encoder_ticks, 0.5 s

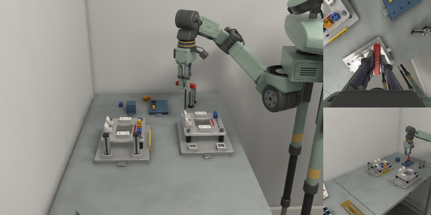R joints 58 112 -57 110 -57 110 -92, 595 26 184, 0 0 -100, -40 -92 0, 14. Torso joints 568. Base. Camera 527 1350 669, 11 -91 -40, -99 -12 -1
2707,3321,1394,3300,1404,3299,1001,14,568,0,0,2048

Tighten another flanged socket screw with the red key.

2575,3365,1420,3231,1435,3336,846,0,568,0,0,2048
